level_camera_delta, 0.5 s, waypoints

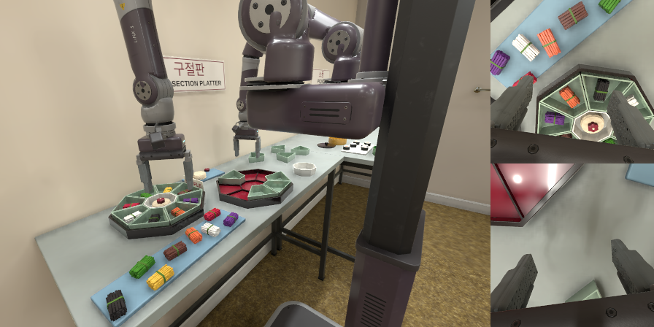R -1 293 971, -1 100 0, -94 -1 33, 91. L -197 223 498, 0 100 0, -100 0 -9, 91. Base. Camera 372, -1 33 94, 100 4 0

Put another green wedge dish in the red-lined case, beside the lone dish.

R552518642501476500500 L500500501 B500500500
